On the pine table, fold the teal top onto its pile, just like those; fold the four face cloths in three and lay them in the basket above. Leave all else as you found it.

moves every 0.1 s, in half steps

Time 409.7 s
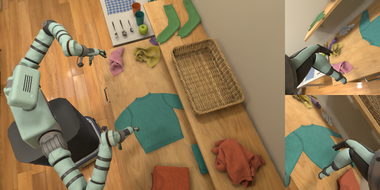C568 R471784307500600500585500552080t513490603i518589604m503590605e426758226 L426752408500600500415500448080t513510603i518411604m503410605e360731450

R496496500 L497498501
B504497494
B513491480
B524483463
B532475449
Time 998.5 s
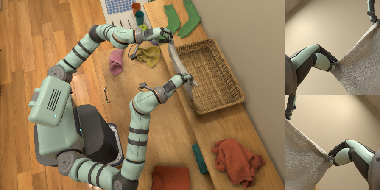C568 R536673335572557539551418527002t514532604i519547606m504547607e476698245 L522673380581558506442582496000t513470605i518458606m503459606e435712422

hold
hold
hold
hold
hold
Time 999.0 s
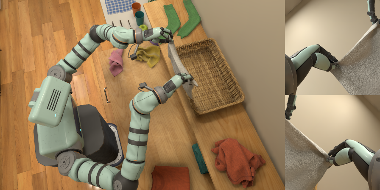C568 R536673335572557539551418527002t514532604i519547606m504547607e476698245 L522673380581558506442582496000t513470605i518458606m503459606e435712422

hold
hold
hold
hold
hold
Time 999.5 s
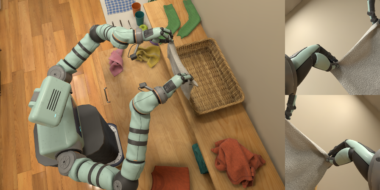C568 R536673335572557539551418527002t514532604i519547606m504547607e476698245 L522673380581558506442582496000t513470605i518458606m503459606e435712422

hold
hold
hold
hold
hold
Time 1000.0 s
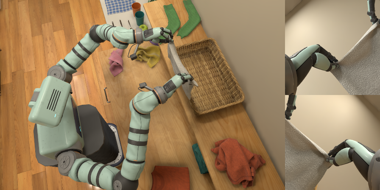C568 R536673335572557539551418527002t514532604i519547606m504547607e476698245 L522673380581558506442582496000t513470605i518458606m503459606e435712422

hold
hold
R514498504 L514498502
R532496508501500498500 L532498506501500498500
R542498510 L540498509500500496500
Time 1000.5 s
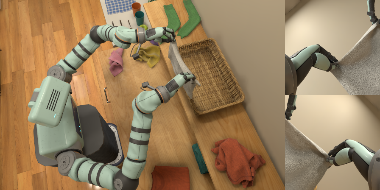C568 R539673336572557539550418527002t514532604i519547606m504547607e477698247 L526673381582558506443582496000t513470605i518458606m503459606e436712421

R543498511502500496500 L543498511
R542496513 L543496511
R542496513 L542496508
R542496513 L543496511
R545498512 L544496514
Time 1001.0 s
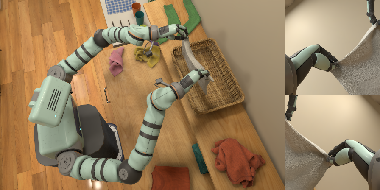C568 R551673339573556539550417527002t514532604i519547606m504547607e480700255 L538673384582557505443582496000t513470605i518458606m503459606e441712414

R549504514 L549502514
R550510516498500499500 L551510514
R546514515497500501500 L546514515500500500500
R541516512498500504500 L541516512501498503500
R531518510498500504500 L531518510500498504500
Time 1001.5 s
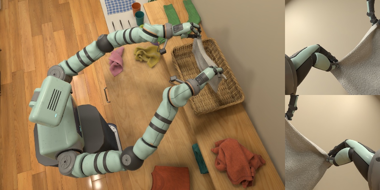C568 R567677343572558538551419528002t514532604i519547606m504547607e481703268 L554677388581558506442582496000t513470605i518458606m503459606e446711405

R523520506498500504500 L522520506500500504500
R517524506498500504500 L518522504500500504500
R515526505497500505500 L515524505499500506500
R514528504497502507500 L514528504498500508500
R509530504495502506500 L509528504498500508500
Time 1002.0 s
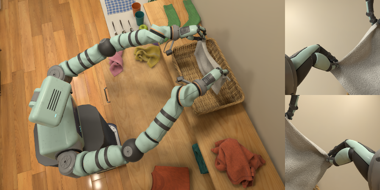C568 R573685345568563537556422530002t514532604i519547606m504547607e481705275 L560684390578563505437578495000t513470605i518458606m503459606e448712400

R505532503495500506500 L505528503500500509500
R502532501497500507500 L502528501500500509500
R500530500497500507500 L500526500498500508500
R498524499497500507500e498504508 L498522499498500508500
R495514497 L496512498
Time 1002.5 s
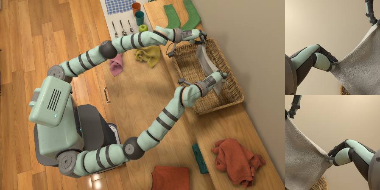C568 R575693346564568534560427533002t514532604i519546606m504547607e482708276 L562692391573568505432573495000t513470605i518458606m503459606e449713398

hold
hold
L494498499
hold
R496498500
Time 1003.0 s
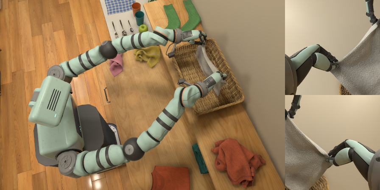C568 R575694346564569534561428533002t514532604i519546606m504547607e482707275 L562693391572569505431572495000t513470605i518458606m503459606e449713398

L493498497
hold
L492498498
hold
hold
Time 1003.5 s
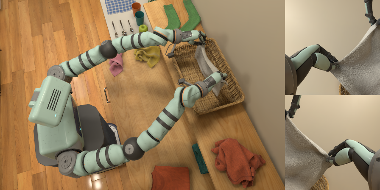C568 R575694346564569534561428533002t514532604i519546606m504547607e482707276 L561693390572569505431572495000t513470605i518458606m503459606e449714399

hold
hold
hold
hold
hold
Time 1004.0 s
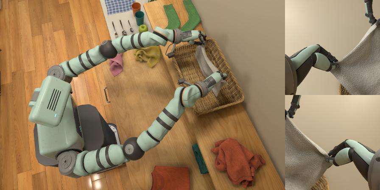C568 R575694346564569534561428533002t514532604i519546606m504547607e482707276 L561693390572569505431572495000t513470605i518458606m503459606e449714399

hold
hold
hold
hold
hold
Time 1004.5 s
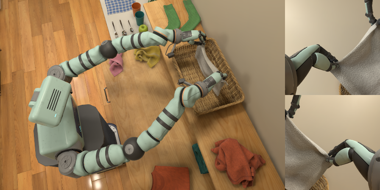C568 R575694346564569534561428533002t514532604i519546606m504547607e482707276 L561693390572569505431572495000t513470605i518458606m503459606e449714399

hold
hold
hold
hold
R492506494499500502500 L493506497
R491514491 L489514495501500503500
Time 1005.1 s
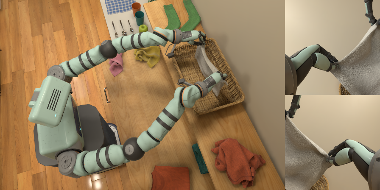C568 R575695345563570534562428533002t514532604i519546606m504547607e482708275 L561694390572569505431572495000t513470605i518458606m503459606e449715400

R488516492497500503500 L487516494500500504500
R488516492496500505500 L487516494499500506500
R485518493497500507500 L485516493498500508500
R481516493497500507500 L483516494498500508500e495502511
R478516494496500509500 L481516493500500509500
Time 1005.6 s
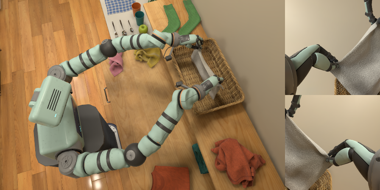C568 R572700344560574532565432535002t514532605i519546606m504547607e484709270 L559700389567574505426568494000t513470605i518458606m503459606e448717404

R478516494496500509500 L477516494499500511500
R477516494494500508500 L477516494499500511500
R477518494493500510500 L477518494499502513500
R477518492495500511500 L475518493499502513500
R475518493495498511500 L475516493499500511500
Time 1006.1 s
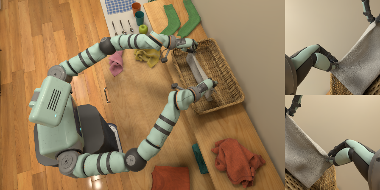C568 R567706342553580528571440538002t514531605i519546606m504547607e484709265 L553705387559580504420559494000t513470605i518458606m503459605e447718408

R475518493495498511500 L475518493499500511500
R475518493495500511500 L476518491499500513500
R472518494492500512500 L475518493499500513500
R471518491492500512500 L473518492499500513500
R469516490495500511500 L469516490499500513500
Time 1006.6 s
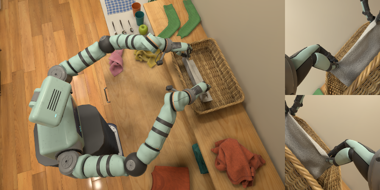C568 R560712340544587523576450541002t514531605i519545606m504546607e484709261 L547711385550586504414550494000t513470605i518458605m503459605e445720411

R467516491495500511500e497492488 L466516489499500513500
R471514491492500512500t502526488 L471514491499500513500
R478514494492500512500 L480514495499500513500
R497516501495500511500 L496516498499500513500
R515516505495500511500 L514516504499500513500
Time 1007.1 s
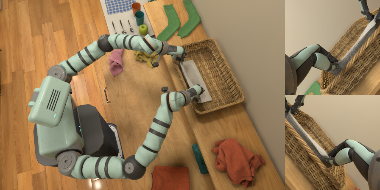C568 R555717339535592519581460544002t514531605i519545606m504546606e483708259 L541717384540592503409540493000t513470605i518458605m503459605e444720413

R523516506494500508500 L524516509499500511500
R525516507495500506500 L525516507500500509500
R523512506497500505500 L523514506499500506500
R521510507497500505500 L522512506500500504500
R519510507 L517512506501500503500
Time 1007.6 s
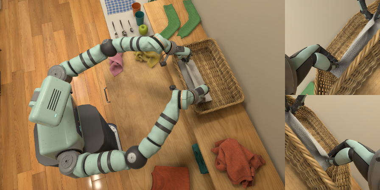C568 R562722341528595515583468545002t514530605i519545606m504545606e484710269 L548722386532595502405532493000t513470605i518458605m503459605e448720405

R517510506 L517514506499500502500
R515512505 L515514505
R514514504 L514514504
R510514502 L511514505
R510514502 L510514502
